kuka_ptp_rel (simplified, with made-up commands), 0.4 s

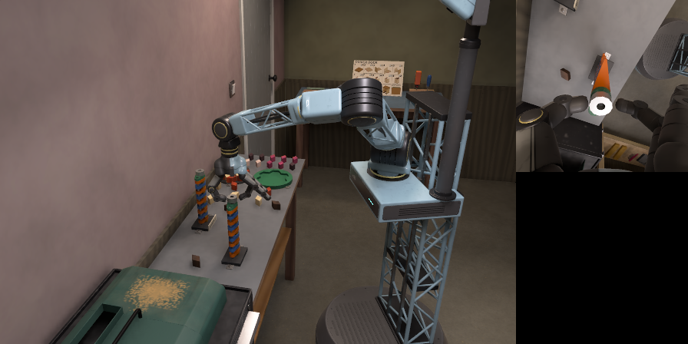R joints -59 54 -78 107 58 71 140, 674 94 250, -1 2 -100, -100 -4 1, 43, tips 0 -34 158, 30 122 159, 0 32 160, -30 124 157. Torso joints 557. Base. Camera 708 1483 1017, -8 -90 -43, -99 10 -2

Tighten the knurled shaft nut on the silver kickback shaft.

PTP_REL {A1 1.96, A2 -6.31, A3 6.46, A4 0.06, A5 -6.57, A6 -5.97, A7 -34.92}
SET_index({index_x 0.0, index_y 1.3, index_z -1.4})
SET_torso({t1 -0.8})
